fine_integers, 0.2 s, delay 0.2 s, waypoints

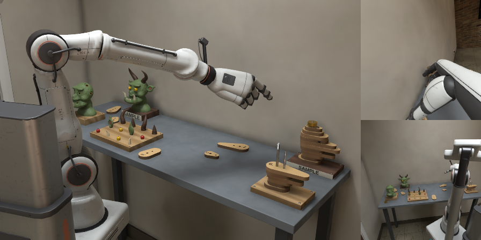R 505 -436 1107, 79 -13 -60, -16 -99 1, 99, tips 22 -15 175, 21 148 176, 9 62 105, -14 57 94, -30 55 85. Base. Camera -864 -646 1513, 89 30 -35, 31 -95 -1
50465,-43562,110678,27345,-2186,13643,9907,2164,-1548,17488,2116,14794,17594,887,6183,10512,-1383,5669,9435,-3042,5509,8475,0,0,0

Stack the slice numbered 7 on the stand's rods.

53345,-40499,106631,28392,-1671,12145,9914,2166,-1544,17489,2113,14796,17592,888,6212,10404,-1393,5776,9299,-3002,5548,8441,56,27,1
